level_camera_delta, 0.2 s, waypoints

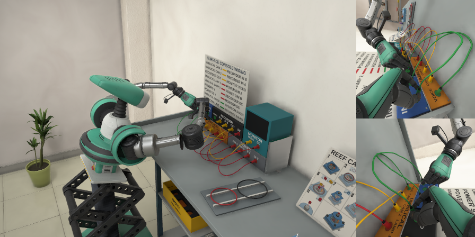R 183 817 1717, 54 79 28, -47 1 88, 0, tips 14 37 124, 16 59 126, 7 44 66, -10 42 58, -21 41 53. L 120 817 1837, 62 73 29, -43 0 90, 0, tips 14 -36 124, 16 -58 125, 6 -44 66, -10 -42 58, -21 -41 53. Base. Camera 948, 0 43 90, 100 0 0

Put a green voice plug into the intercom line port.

R501500500t501506498i501494498m500500500r500500500l500500500 L501500500500500500499t501494498i501506498m500500500r500500500l500500500
